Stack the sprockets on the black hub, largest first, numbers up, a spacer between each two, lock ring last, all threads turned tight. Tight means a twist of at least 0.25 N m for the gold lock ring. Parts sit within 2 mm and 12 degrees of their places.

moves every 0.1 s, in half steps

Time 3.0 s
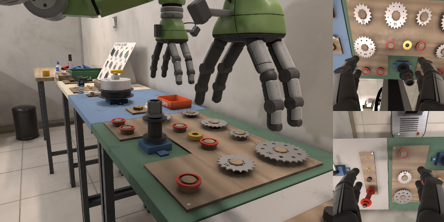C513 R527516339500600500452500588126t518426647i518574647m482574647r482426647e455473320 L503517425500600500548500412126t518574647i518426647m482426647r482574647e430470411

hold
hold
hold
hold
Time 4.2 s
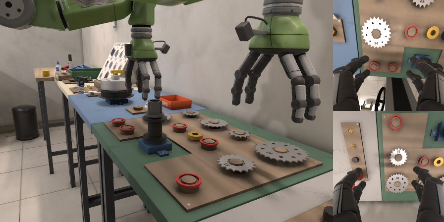C513 R549521363499600499452500588114t518434648i518563648m482563648r482437648e478472331 L480530433500600500551499414090t518556647i518449647m482449647r482551647e410475408

R571522583 L418548526500496500500t500493500i500511500m500511500r500489500
R570532579 L427546522502496500500t500492500i500511500m500511500r500489500
R559550567 L442540518502496500500t500491500i500512500m500512500r500488500
R548566553i500501500m500501500r500499500 L455534513t500491500i500512500m500512500r500488500
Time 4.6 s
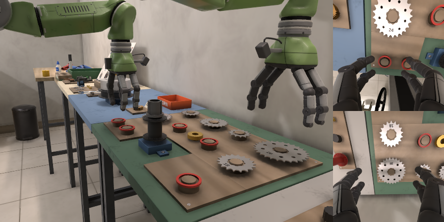C513 R562530379499600499452500588120t518432647i518568646m482568646r482432646e494468341 L466539437501600500554499416067t518546647i518463647m482463647r482537647e398477402

R530570536 L472526507500496500500t500491500i500505500m500505500r500495500
R515562517 L487518502t500492500i500505500m500505500r500495500
R503546505 Lt500489500
R498528500 L496502499t500497500i500507499m500507499r500493499
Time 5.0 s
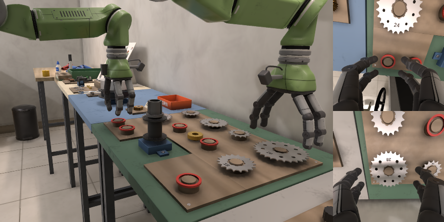C513 R566542383500600499452500588121t518432647i518568647m482568647r482432647e499468346 L464543438501600500555499417049t518534647i518469647m482469647r482531647e396478401

R498512498 Lt500499500i500501500m500501500r500499500
Lt500498500i500501500m500501500r500499500
Lt500496500i500498500m500498500r500502500
hold
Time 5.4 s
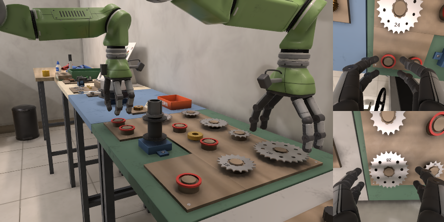C513 R566543383500600500452500588121t518432647i518568647m482568647r482432647e499468345 L464543438501600500555499417045t518531647i518470647m482470647r482530647e396478401

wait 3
L498498498
R496498497
hold
hold
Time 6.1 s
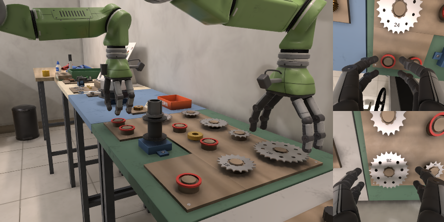C513 R566543383500600500452500588121t518432647i518568647m482568647r482432647e499468345 L464543438501600500555500417045t518531647i518469647m482469647r482531647e396478401

hold
R498510502 L496510497
R498522502500502500500 L494524497
R498530500 L494530497
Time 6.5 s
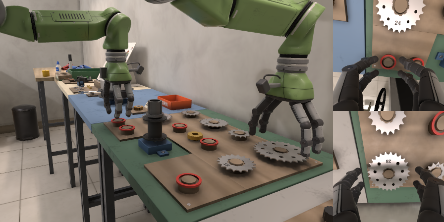C513 R566546383500600500453500588121t518432647i518568647m482568647r482432647e499468346 L463546438501600500555500417045t518531647i518469647m482469647r482531647e396478400

R500528500t500503500i500497500m500497500r500503500 L496528499t500496500i500503500m500503500r500497500
R498522500t500509500i500491500m500491500r500509500 L498522500t500491500i500508500m500508500r500492500
R498512500t500512500i500488500m500488500r500512500 L498514498t500487500i500512500m500512500r500488500
R498504500t500509500i500488500m500488500r500512500 Lt500488500i500512500m500512500r500488500
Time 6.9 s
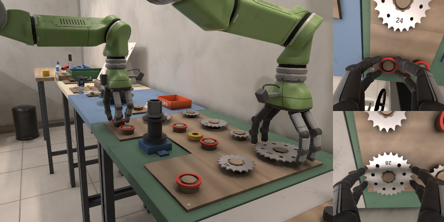C513 R566550383500600500453500588102t518441647i518559646m482560646r482441646e500469346 L463550438501600500555500417026t518520647i518478647m482478647r482522647e396479400

Rt500506500i500495500m500501500r500505500 Lt500494499i500507500m500507500r500493500
Rt500497501i500495501m500495501r500505501 L498500500i500502499m500502499r500499499
Rt500502501i500488501m500487501r500512501 Lt500494497i500507497m500508497r500494497
Rt500505501i500486501m500484501r500514501 Lt500493498i500508497m500509497r500492497
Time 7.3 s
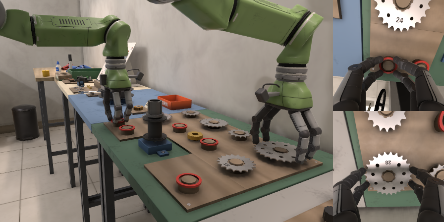C513 R566550383500600500453500588099t518441647i518555647m482556647r482445647e501468346 L463550438501600500555499417021t519518647i518481646m482480647r482519646e396479400

Rt500505500i500489500m500488500r500511500 Lm500509497
Rt500505500i500489500m500490500r500511500 Li500507498r500492498
Rt500505500i500488500m500488500r500513500 Lt500494498i500509497m500509497r500491497
Rt500506500i500487500m500488500r500516500 Li500510497m500510497r500490497
Rt500506500i500486500m500486500r500518500 Lt500493497i500512496m500512496r500488496
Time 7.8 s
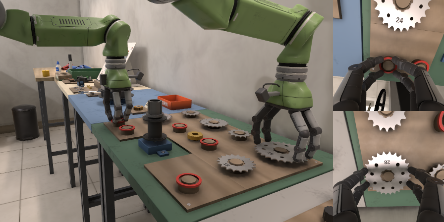C513 R566550383500600500453500588089t518447647i518551647m482551647r482445646e501468346 L463550438501600500555499417017t519514646i518482646m482481646r482518646e396479400

Rt500506500i500485500m500485500r500519500
R496492497t500507501i500483500m500483500r500521500 Lt499492497i500514495m500514495r500486495
R494476499t500508501i500482500m500482500r500522500 Lt499491496i500515494m500515494r500485494
R481450503
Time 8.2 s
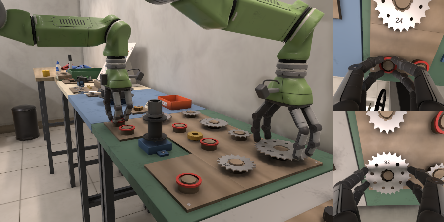C513 R565546383500600500453500588088t519447648i518551647m482551647r482445647e500469346 L463550438501600500555499417016t519514645i518482646m482482646r482518646e396479400

R462432506t500508500
R435430511e445518487
R416438516
R403452520
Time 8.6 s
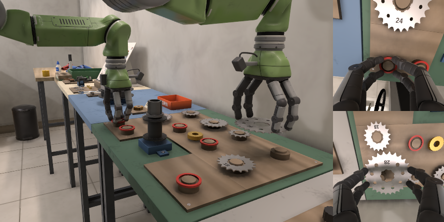C513 R551533386501600500453500588088t519447647i518551647m482551647r482445647e489472343 L463550438501600500555499417016t519514645i518482646m482482646r482518646e396479400

R399460521
R397466521
R397466521
R395468520
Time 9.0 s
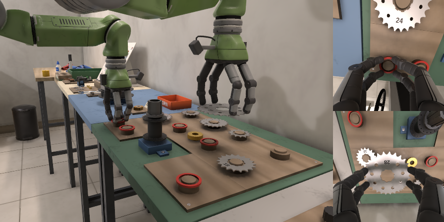C513 R530526390501600500453501588088t519447647i518551647m482551647r482445647e475473338 L463550438501600500555499417016t519514645i518482646m482482646r482518646e396479400

R395468520
R395468520
R397468521
R401474519
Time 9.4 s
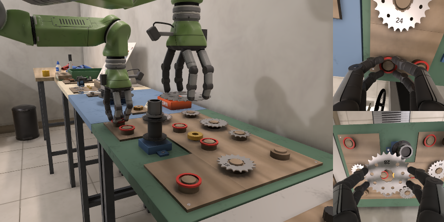C513 R508519394501600500453501588088t519447647i518551647m482551647r482445647e465472333 L463550438501600500555499417016t519514645i518482646m482482646r482518646e396479401

R408482519500498502500
R424496515
R441508512
R466516506
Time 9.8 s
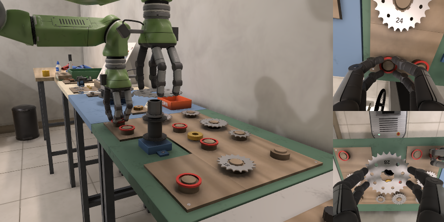C513 R494519397501600500452501588088t519447647i518551647m482551647r482445647e460470330 L463550438501600500555499417016t519514645i518482646m482482646r482518646e396479401

R487516502
R498510500
hold
hold
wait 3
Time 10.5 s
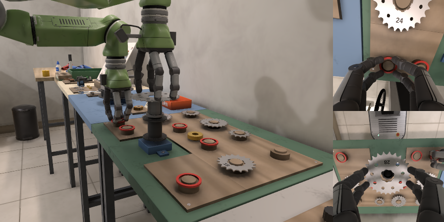C513 R493521398500600500452500588088t519447647i518551647m482551647r482445647e459471329 L463550438501600500555499417016t519514645i518482646m482482646r482518646e396479401

hold
R498504500
R498508502
R500512502
R500512500
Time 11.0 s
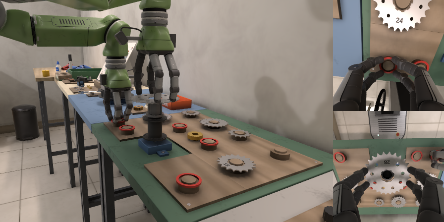C513 R493523398500600500452500588088t519447647i518551647m482551647r482445647e459472330 L463550438501600500555499417016t519514645i518482646m482482646r482518646e396479401

R498512498
R498508498
R498504500
hold
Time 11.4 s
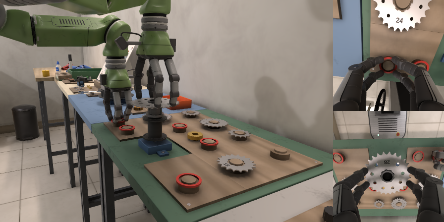C513 R493525398500600500452500588088t519447647i518551647m482551647r482445647e459473329 L463550438501600500555499417016t519514645i518482646m482482646r482518646e396479401

hold
hold
R500506498
R498514498
R498518500
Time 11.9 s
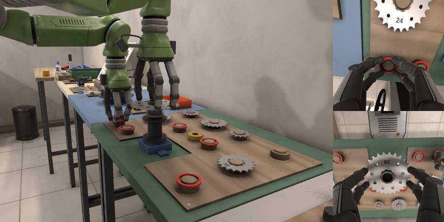C513 R493527398500600500452500588088t519447647i518551647m482551647r482445647e459473329 L463550438501600500555499417016t519514645i518482646m482482646r482518646e396479401

R498520500
R498520500e498516498 Le500498500
R498518498m500483500r500522500
R498510500t500503501i500490501m500490501r500515501
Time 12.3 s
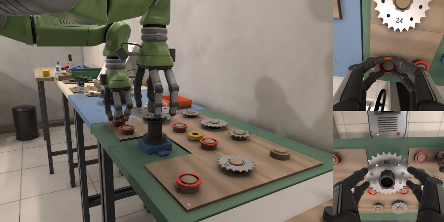C513 R493531398500600500452500588088t519447647i518551647m482551647r482445647e459476329 L463550438501600500555499417016t519514645i518482646m482482646r482518646e396479401

R500504500t500495500i500503501m500504501r500501501
Rt500490499i500513499m500513499r500492500
Rt500488499i500515499m500515499r500490500
Rt500490498i500515498m500514498r500490499
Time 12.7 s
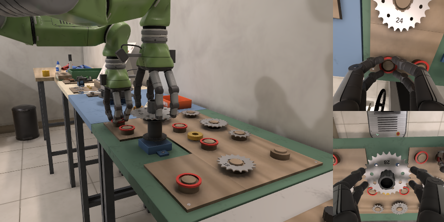C513 R493532398500600500452500588107t519438647i518560647m482560647r482439647e459476329 L463550438501600500555499417016t519514645i518482646m482482646r482518646e396479401

Rt500497499i500505499m500505499r500494499
Rm500501500r500499500
Rt500501501i500498500m500499500
R498492498 L498494500
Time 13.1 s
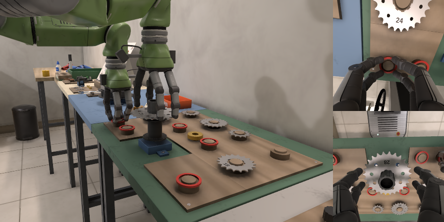C513 R493532398500600500452500588115t519435646i518565646m482566646r482434647e459476329 L463550438501600500555499417016t519514645i518482646m482482646r482518646e396479401

R498478498r500501500 L498482500
R507462493t500507500i500494500m500494500r500505500 L506462491
R524446480t500512500i500488500m500489500r500511500 L519440475
R547450463i500487500m500487500r500511500 L530430454
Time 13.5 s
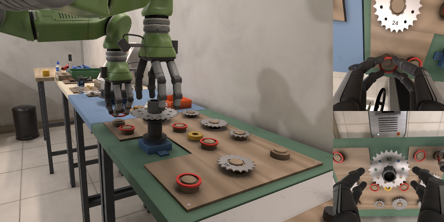C513 R494526397500600500452500588107t519439647i518561646m482562646r482438647e459474329 L464545437501600500555499417016t519514646i518482646m482482646r482518646e395477401

R570472447t500507500i500488500m500487500r500511500 L543432436
R584498435t500504500i500494500m500494500r500505500 L551440426
R591512432t500504500i500496500m500495500r500505500 L556448422
R591524432t500503500m500499500r500501500 L558450421
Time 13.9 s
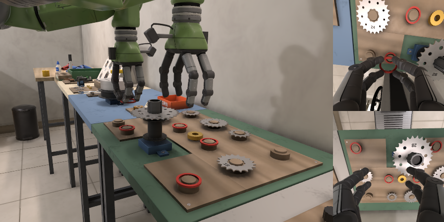C513 R510522386500600500452500588085t519448647i518549646m482549646r482449647e461473328 L474531423501600501555500416016t519514646i518482646m482482646r482518646e400475406

R588530434t500499500i500492500m500492500r500507500 L558452421
R584540437t500499500i500499500m500499500r500502500 L556456422
R575550444t500501500i500499500m500499500 L551462426
R558558455t500507500i500495500m500494500r500507500 L544474434
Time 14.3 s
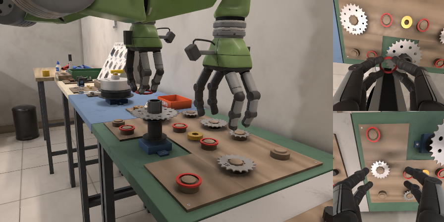C513 R530531371499600500452500588080t519449647i518545646m482545646r482453647e467476328 L488521405501600501555500417016t519514646i518482646m482482646r482518646e412474407

R537560472t500504500i500502500m500502500r500501500 L535490449
R519552485r500499500 L522506467
R505536495m500504500r500497500 L507514485
R498520500 L499514496
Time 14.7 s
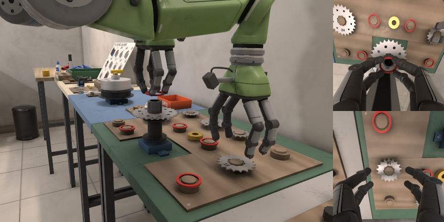C513 R536541367500600500452500588077t519454647i518546646m482546646r482454647e469479329 L493521397500600500555500417016t519514646i518482646m482482646r482518646e418474406

hold
hold
hold
hold
hold
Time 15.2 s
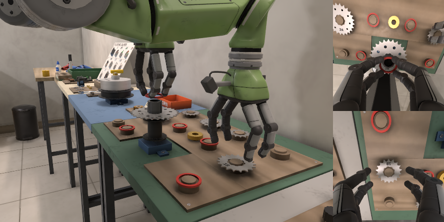C513 R536542367500600500452500588078t519453647i518547646m482546646r482454647e469480328 L493522397501600500555500417016t519514646i518482646m482482646r482518646e418474406

hold
hold
L500502502
L502508502
L502510500
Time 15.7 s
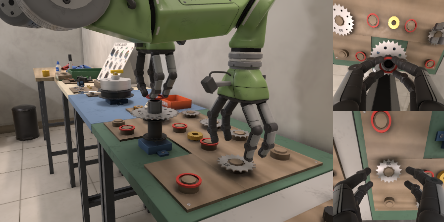C513 R536542367500600500452500588078t519453647i518547646m482546646r482454647e469480328 L494523397501600500555500417016t519514646i518482646m482482646r482518646e418475406

L500510500
L498508500
L498508500500500500500
hold
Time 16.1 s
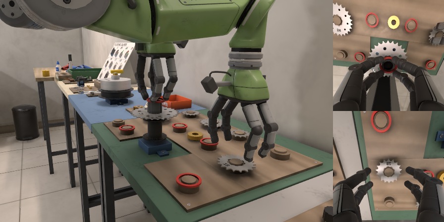C513 R536542367500600500452500588078t519453647i518547646m482546646r482454647e469480328 L494525397501600500555500416016t519514646i518482646m482483645r482518646e418475406

hold
hold
L496502501
L496500499
L494500499
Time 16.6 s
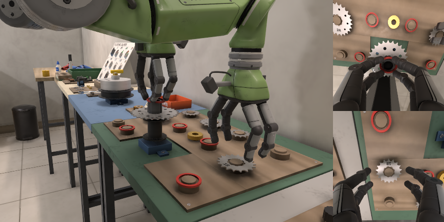C513 R536542367500600500452500588078t519453647i518547646m482546646r482454647e469480329 L494525397500600500555500416016t520514646i518482646m482483645r482518646e418475406

hold
hold
L500500500
hold
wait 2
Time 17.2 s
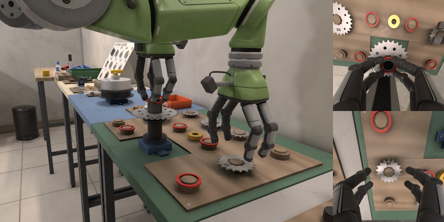C513 R536542367500600500452500588078t519453647i518547646m482546646r482454647e469480328 L493525397500600500555500416016t520515646i518482646m482483645r482518646e418475406

hold
L498500500
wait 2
R500512500 L498506500
R502524502500502500500 L498514500
R500532502 L500520500
